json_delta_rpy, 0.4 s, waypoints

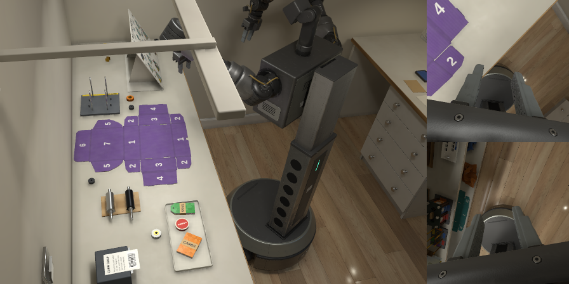R 526 -225 226, 14 14 -98, 0 -99 -14, 40. L 525 228 228, 14 -14 -98, 0 -99 14, 40. Base. Camera -695 1375 1341, 47 -55 -69, -71 -70 7

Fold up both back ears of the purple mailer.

{"right": {"position": {"x": -0.4, "y": 1.3, "z": 0.1}, "rotation": {"roll": 0.0, "pitch": -0.1, "yaw": 0.0}}, "left": {"position": {"x": -0.2, "y": 0.9, "z": -0.2}}, "base": {"forward": 21.2, "left": 2.6, "turn_left": 14.7}}
